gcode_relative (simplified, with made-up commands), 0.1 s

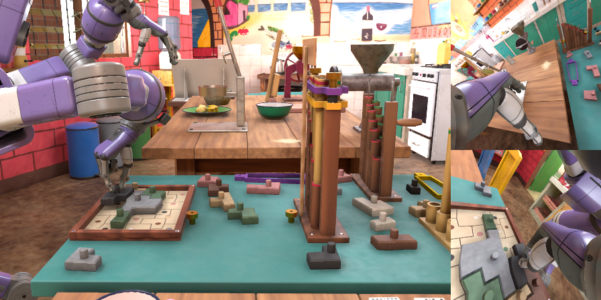R 375 -213 812, 0 1 -100, -98 -19 0, 2, tips 16 34 124, 16 59 126, 7 45 63, -11 43 56. L 580 49 1094, 0 0 -100, -100 0 0, 96, tips 15 12 123, 21 -106 124, 4 -106 125, -13 -107 122. Base. Camera 137 -1226 1128, 45 86 -22, 88 -47 -1

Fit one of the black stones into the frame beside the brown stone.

T1 G91 G1 X0.0 Y-0.1 Z-2.9 A0.0 B0.0 C0.0 S0.0
